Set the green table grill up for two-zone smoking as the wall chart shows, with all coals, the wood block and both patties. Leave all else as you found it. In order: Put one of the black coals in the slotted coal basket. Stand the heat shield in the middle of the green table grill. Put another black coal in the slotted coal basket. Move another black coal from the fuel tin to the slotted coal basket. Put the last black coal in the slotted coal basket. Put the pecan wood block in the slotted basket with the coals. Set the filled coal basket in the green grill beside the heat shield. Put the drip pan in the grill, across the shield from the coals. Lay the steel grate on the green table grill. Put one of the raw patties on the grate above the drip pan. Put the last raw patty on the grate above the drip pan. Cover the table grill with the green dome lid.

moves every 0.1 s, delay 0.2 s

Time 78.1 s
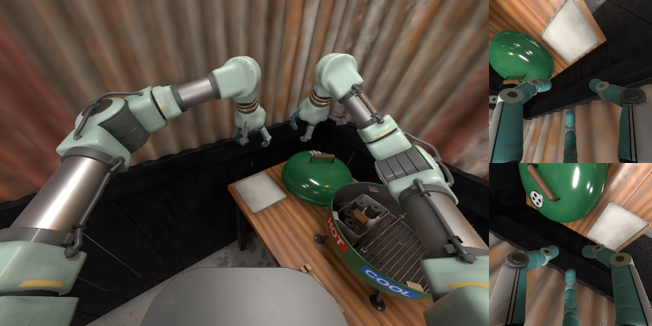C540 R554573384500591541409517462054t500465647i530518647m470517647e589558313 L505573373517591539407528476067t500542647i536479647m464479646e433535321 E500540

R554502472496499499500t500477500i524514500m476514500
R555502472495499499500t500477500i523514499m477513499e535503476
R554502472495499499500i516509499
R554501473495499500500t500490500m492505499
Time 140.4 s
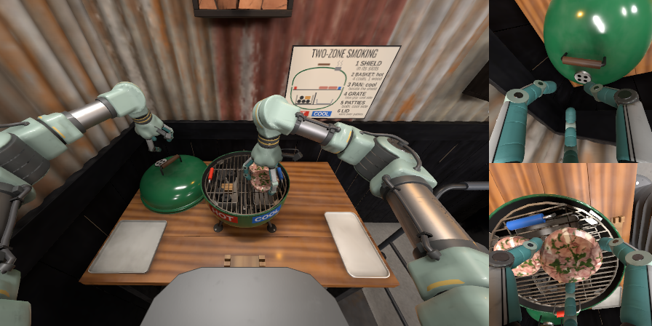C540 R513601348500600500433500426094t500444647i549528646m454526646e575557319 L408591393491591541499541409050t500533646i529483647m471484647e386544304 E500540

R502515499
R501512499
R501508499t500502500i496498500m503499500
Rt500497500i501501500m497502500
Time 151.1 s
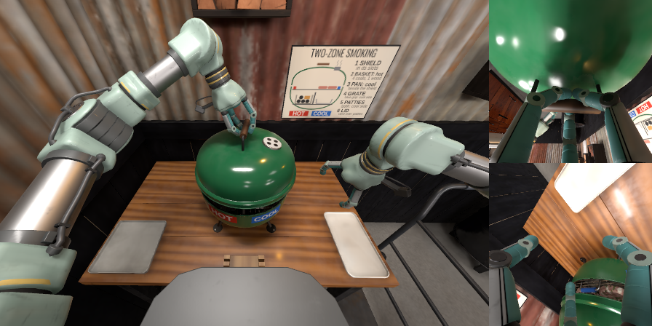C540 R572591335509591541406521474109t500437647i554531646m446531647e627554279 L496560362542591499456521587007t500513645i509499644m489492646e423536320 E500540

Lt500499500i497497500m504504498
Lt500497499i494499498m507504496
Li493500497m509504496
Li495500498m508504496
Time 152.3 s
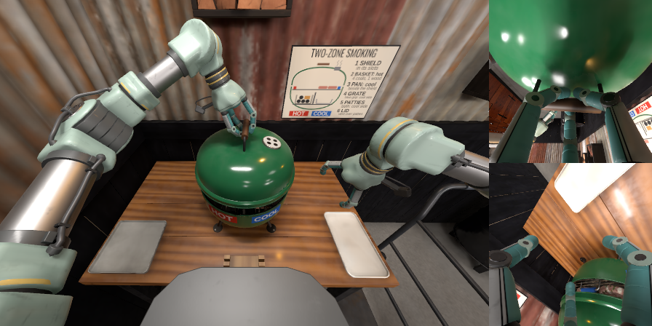C540 R572591335509591541406521474109t500437647i554531646m446531647e627554279 L496561362543590499455522587009t500513646i510498644m488492647e423537320 E500540

L497513499498495498500i494499498m506503497
L497513499499495498500t500497499i493500497m507503496
L497512498499496499500
L498511498500497499500i492500496
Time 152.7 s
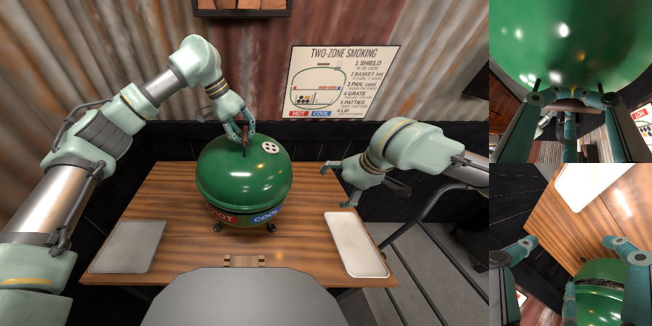C540 R572591335509591541406521474109t500437647i554531646m446531647e627554279 L496567362544590500450524583010t500514646i510498644m488492647e420542320 E500540

L498509498i493500497
L498509498t500498499i494499497
L498508498i495499498
L498508498t500499500m506503497
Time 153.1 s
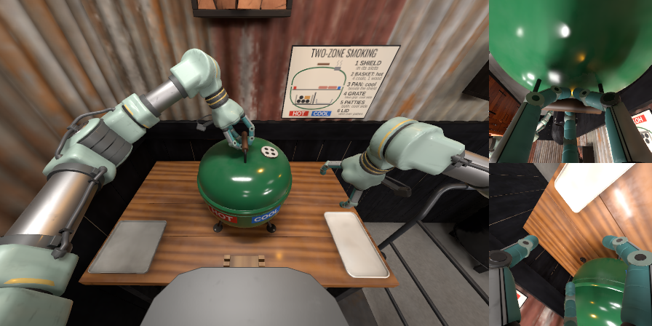C540 R572591335509591541406521474109t500437647i554531646m446531647e627554279 L496573362545589501448525582009t500513646i510498644m488492647e418546320 E500540

L499507498i497499499m503501499
L499502498t500499500i499500500m500501500
Lt500501500i501499500m499499500
Lt500503500i502498500m497499500
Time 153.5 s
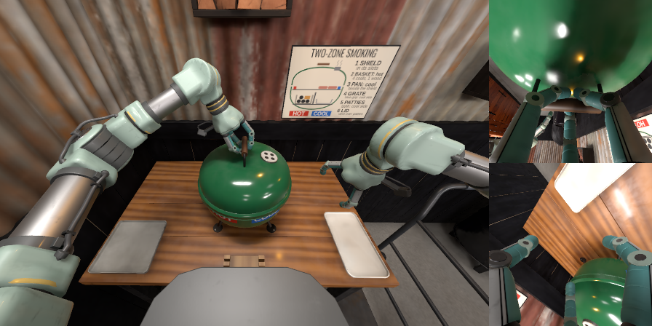C540 R572591335509591541406521474109t500437647i554531646m446531647e627554279 L496576362545589501449525582010t500513646i510498644m488492647e418549320 E500540

Lt500504499i503497500m497498499
Lt500509500i508493501m493496499
Lt500518500i517486501m486493499
Li520484501m487493500
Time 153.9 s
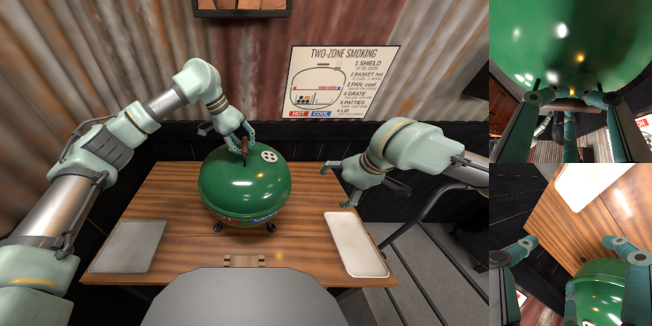C540 R572591335509591542406521474109t500437647i554531646m446531647e627554280 L496576362545589501449525582019t500519646i514496645m484490646e418549320 E500540

Lt500509500i512491501
Li504497501
L498500499
hold
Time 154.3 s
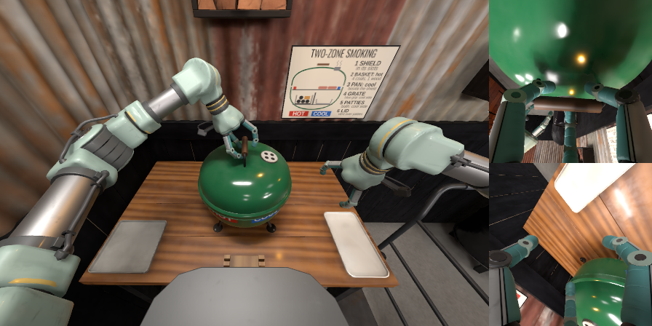C540 R572591335509591541406521474109t500437647i554531646m446531647e627554280 L496576362545589501449525582052t500533646i531482646m471483646e418549320 E500540

L498499499
Li499500500
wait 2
L493490499
L487481498
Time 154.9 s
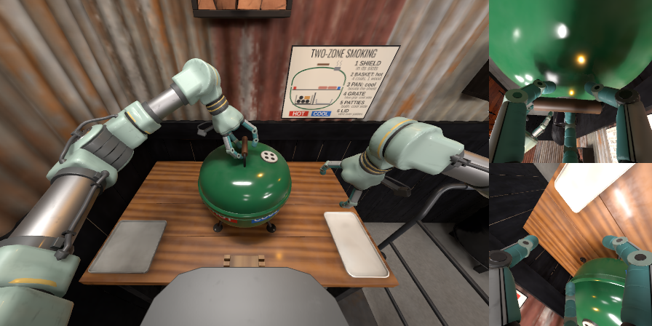C540 R572591335509591541406521474109t500437647i554531646m446531647e627554280 L496576362545589501449525582052t500534646i530483646m471483646e418549320 E500540

L482472495
L482469488502500501500
L483471473505499504500
L486476459508499507500
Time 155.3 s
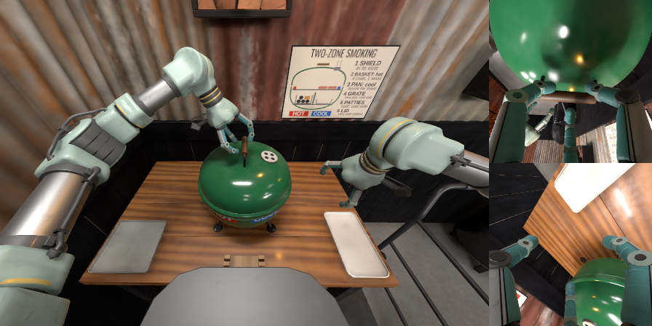C540 R572591335509591541406521474109t500437647i554531646m446531647e627554280 L490568361545589502448524582052t500534646i529483646m471483646e414543318 E500540

L487481449510499508500
L488483446511499508500
L489485449510499508500
L490487455509499507500
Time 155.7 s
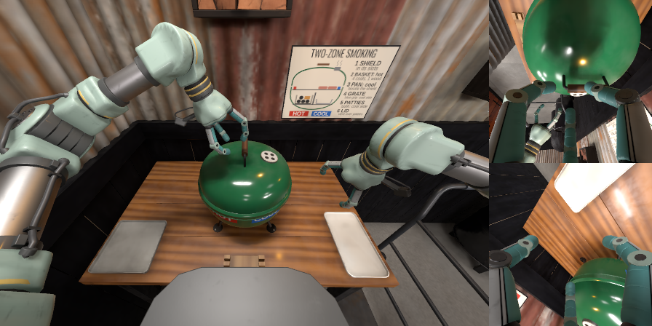C540 R572591335509591542406521474109t500437647i554531646m446531647e627554280 L485560345536592514445508583052t500534646i529483646m471483646e404534313 E500540

L492490465506499506500
L495493476504500504500
L497495487
hold
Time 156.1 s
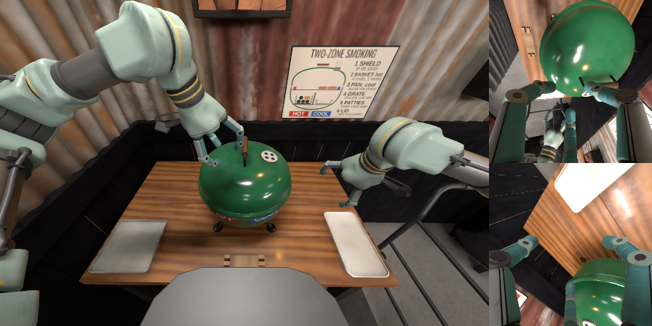C540 R572591335509591542406521474109t500437647i554531646m446531647e627554280 L482556331528593524444496583052t500534646i529483646m471483646e400525309 E500540

hold
hold
hold
hold
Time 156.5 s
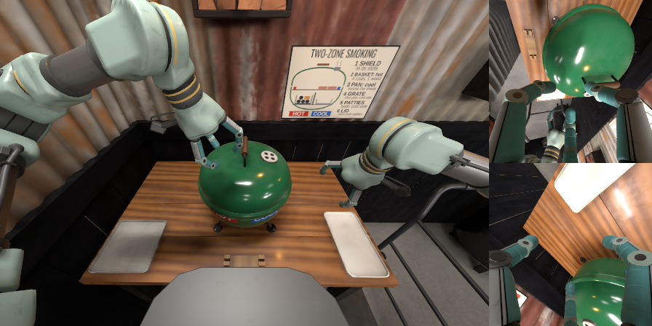C540 R572591335509591541406521474109t500437647i554531646m446531647e627554280 L482556330528593524444495583052t500534646i529483646m471483646e400524308 E500540

L500498498
hold
hold
L499499499
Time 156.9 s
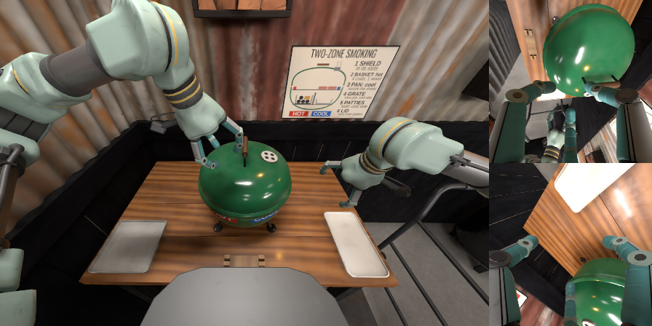C540 R572591335509591541406521474109t500437647i554531646m446531647e627554280 L482556330528593524444496583052t500534646i529483646m471483646e400524308 E500540

hold
hold
hold
hold
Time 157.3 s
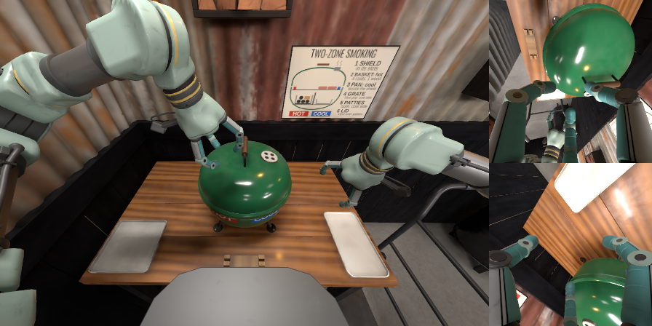C540 R572591335509591542406521474109t500437647i554531646m446531647e627554280 L482556330528593524444496583052t500534646i529483646m471483646e400524308 E500540

done
